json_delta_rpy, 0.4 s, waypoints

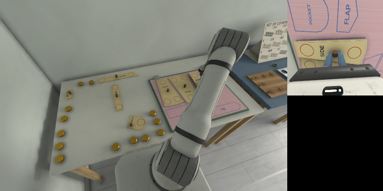R 509 -451 44, 0 1 -100, -99 -14 0, 17. Base. Camera -4 129 718, 60 -17 -78, -28 -96 0

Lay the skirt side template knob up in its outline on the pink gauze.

{"arm": {"position": {"x": -2.1, "y": 1.6, "z": -14.5}, "grip": 0.13}, "base": {"forward": 0.2, "left": 0.0, "turn_left": 0.0}}
